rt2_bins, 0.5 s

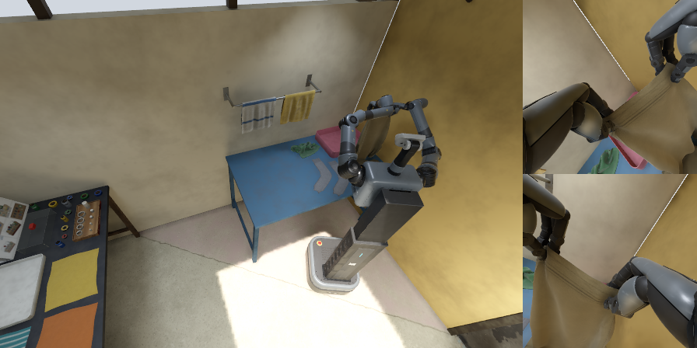R 736 -218 502, 7 29 -95, 94 29 15, 1, tips 12 37 123, 24 52 125, 6 58 127, -13 47 121. L 703 -77 516, 12 -1 -99, -99 -5 -12, 0, tips 14 -42 122, 24 -52 125, 6 -54 127, -13 -48 121. Base. Camera -811 690 1469, 66 1 -75, 7 -100 5

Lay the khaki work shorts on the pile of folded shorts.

0 110 122 115 127 126 132 254 128 128 128 128 128 128 128 128 128 128 128 128 106 122 114 128 125 133 255 128 128 128 128 128 128 128 128 128 128 128 128 128 128 128
